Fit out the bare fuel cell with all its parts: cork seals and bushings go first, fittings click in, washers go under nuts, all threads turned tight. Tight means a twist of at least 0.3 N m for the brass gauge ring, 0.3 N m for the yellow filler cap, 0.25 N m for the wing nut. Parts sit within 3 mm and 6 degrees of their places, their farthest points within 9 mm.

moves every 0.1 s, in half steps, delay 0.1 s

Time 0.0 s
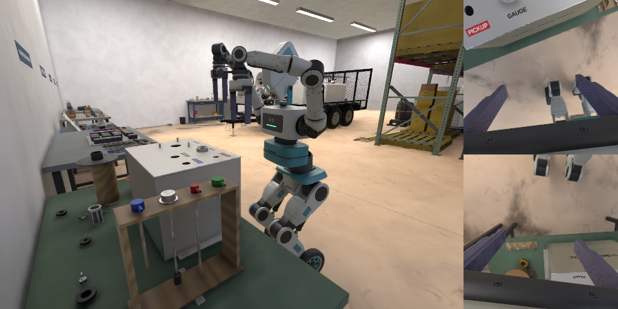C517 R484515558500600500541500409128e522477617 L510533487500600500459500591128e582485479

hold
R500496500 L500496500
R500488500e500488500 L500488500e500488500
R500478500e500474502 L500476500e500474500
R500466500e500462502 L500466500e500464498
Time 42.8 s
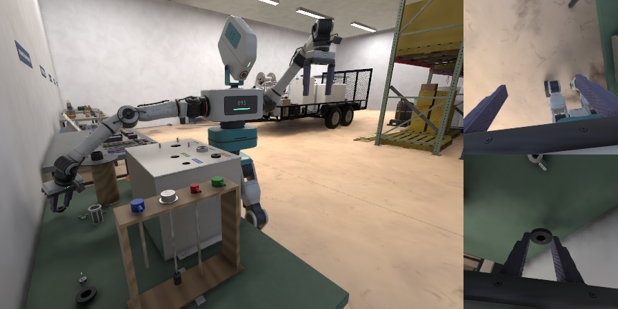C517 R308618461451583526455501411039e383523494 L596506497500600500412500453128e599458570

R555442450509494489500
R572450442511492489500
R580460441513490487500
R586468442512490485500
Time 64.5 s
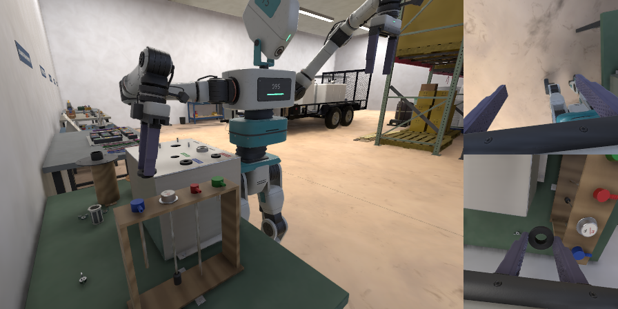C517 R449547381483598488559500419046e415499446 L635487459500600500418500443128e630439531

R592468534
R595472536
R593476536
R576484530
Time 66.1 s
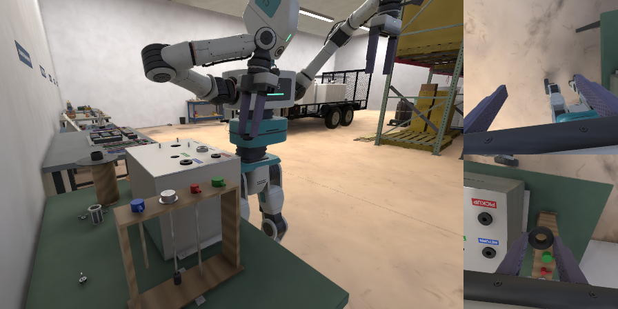C517 R513532411483598488559500419046e451479412 L635487459500600500418500443128e630439531

hold
hold
hold
B495500503
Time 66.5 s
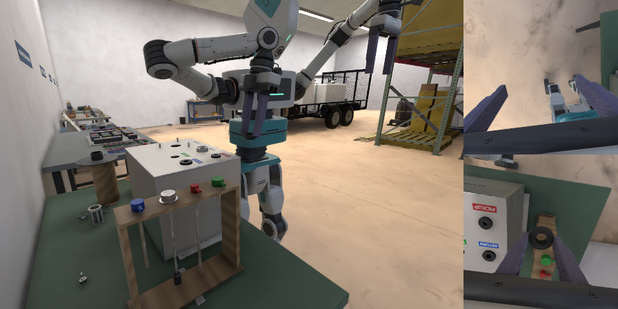C517 R514532412483598488559500419046e452478412 L635487459500600500418500443128e630439531

B485500510
B474500518
B473500519
B483500512
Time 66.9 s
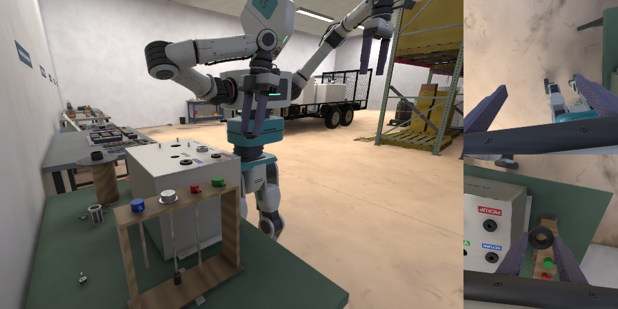C517 R514532419484598487562500422046e452478416 L632487471500600500420500440128e624439543

B499500504
B514499502
B527500505
B538500508
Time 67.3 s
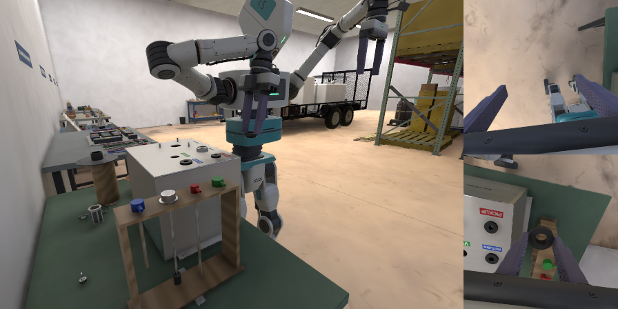C517 R518532415484598487563500423046e455478412 L635487469500600500421500439128e627439541

B547500510
B555501512
B560501514
B563501514
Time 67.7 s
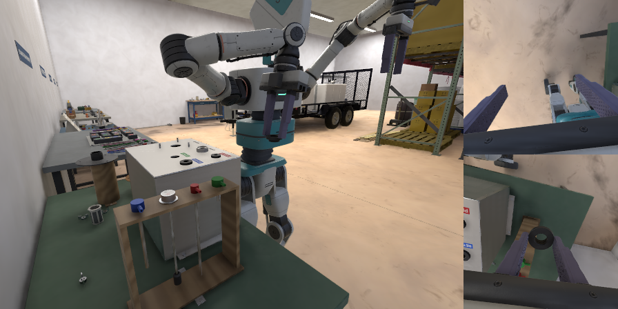C517 R536532397484598487566500425046e474478392 L652487455500600500423500436128e640439527

B564501514
B563501514
B560501514
B554500512
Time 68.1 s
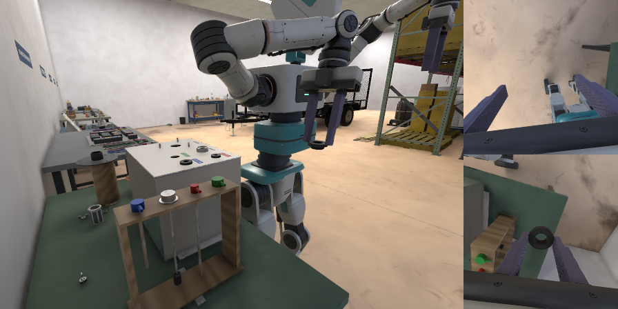C517 R559532376485598486569501428046e497478368 L673487439500600500426500433128e658439510

B546500510
B536500508
B525500506
B513500503
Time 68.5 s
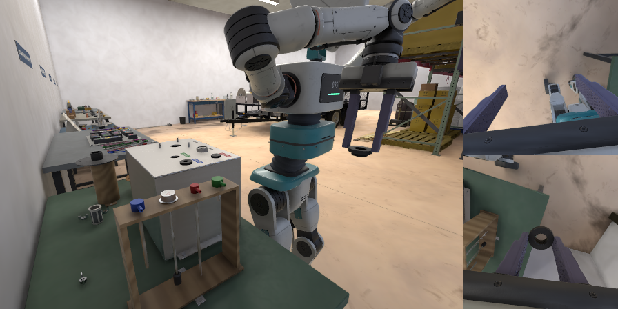C517 R574532363485598486571501430046e512478354 L685487429500600500428500431128e668439500

hold
hold
hold
hold
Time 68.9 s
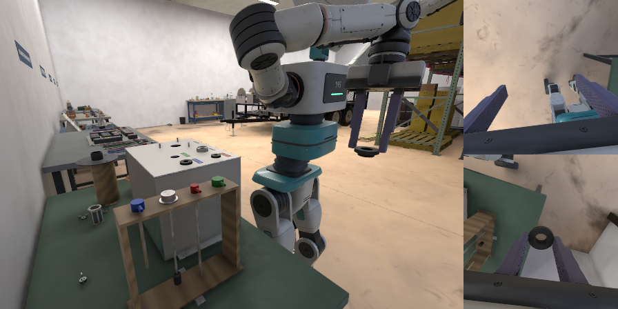C517 R574532363485598485571500430046e512478354 L685487430500600500428500431128e669439500

hold
hold
hold
B500500499
B497500493
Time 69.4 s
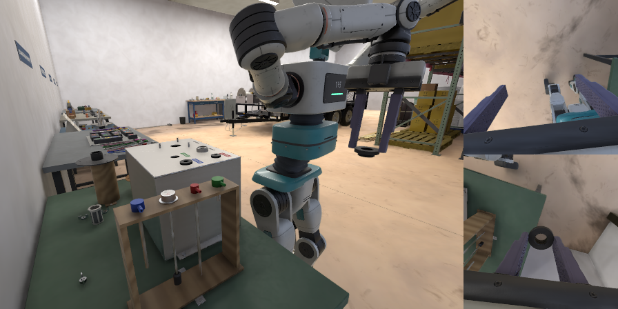C517 R574532363485598486571500430046e512478354 L686487429500600500428500431128e669439500

B491500483
B484500470
L496498500 B478501457
R496500500 B473502446
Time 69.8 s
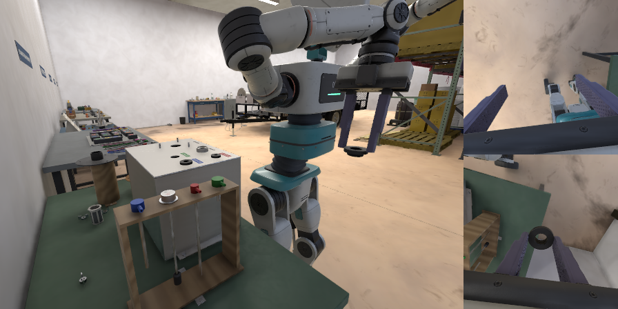C517 R564532366484598487566501425046e498478364 L679487425500600500423500436128e667439496

L498500498 B469502438
R498498502 B466502432
B464502427
B463502424
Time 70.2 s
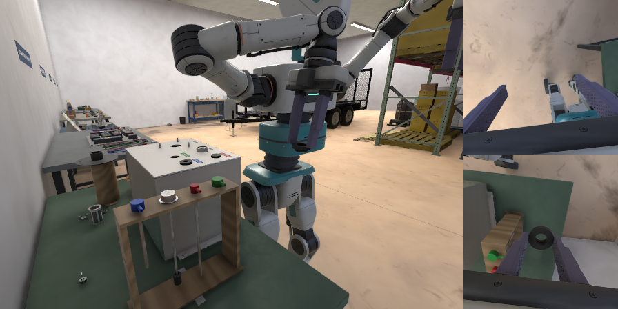C517 R534532381482598490551500414046e468479392 L658487415500600500412500452128e659439487

R500500500 B463503424
B464503427
B466502432
B469502438
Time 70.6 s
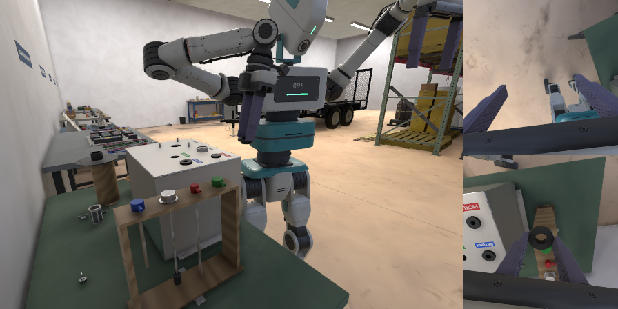C517 R503532404481598494530500405046e442479429 L633487410500600500404500473128e650439479

B473502446
B478501456
B484500468
R502500498 L502500500 B491500481
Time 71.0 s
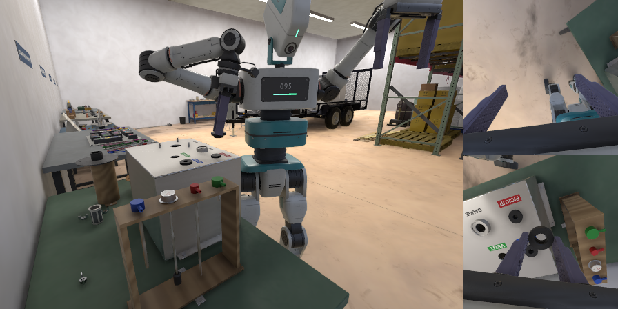C517 R486532424480598497515500401046e430479455 L615487410500600500401500488128e643439476

hold
R504500498 L504502498
L504502498
hold
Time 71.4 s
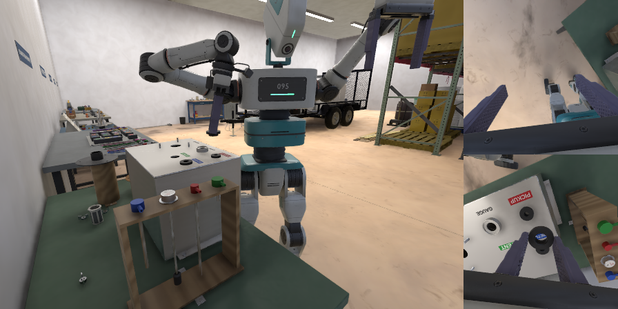C517 R485532426479598498513500401046e430478457 L613487409500600500401500490128e643439476

hold
hold
B501500495
B501500488
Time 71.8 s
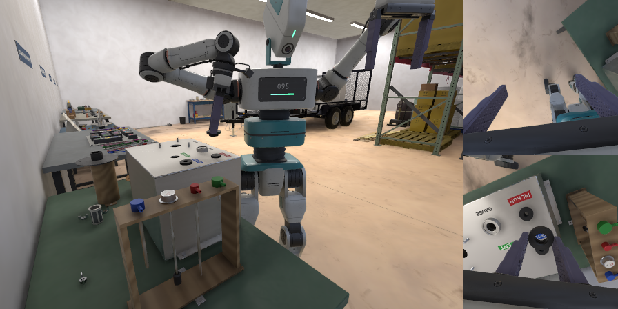C517 R484532426480598498513500401046e430478457 L613487410500600500401500490128e643439475

B502500479
B503500471
L498500500 B504500463
R498500500 L498500498 B505500456
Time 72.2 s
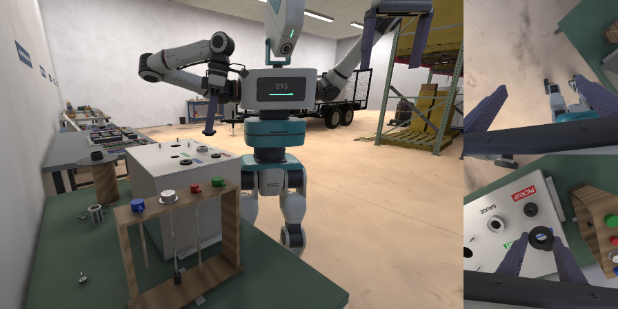C517 R478532430479598499506500400046e425478466 L605487404500600500400500497128e639439466

B505500449
B506500443
B507499437
B507499432
